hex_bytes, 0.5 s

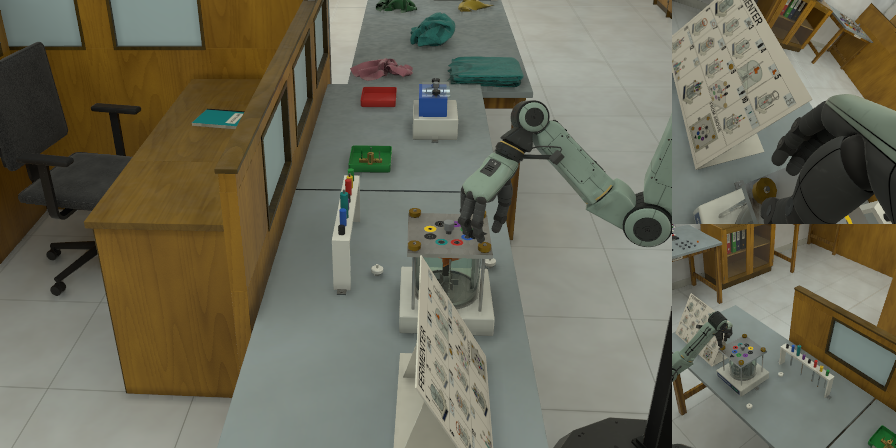R 308 882 1535, 0 100 0, -83 0 -56, 37, tips 19 28 149, 31 84 150, 8 84 149, -13 49 80. Base. Camera 1151, -1 49 87, 100 3 0

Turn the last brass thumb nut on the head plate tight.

8038058758067FB7D4B5980181E8008007E58008027F27FF800800800800800800
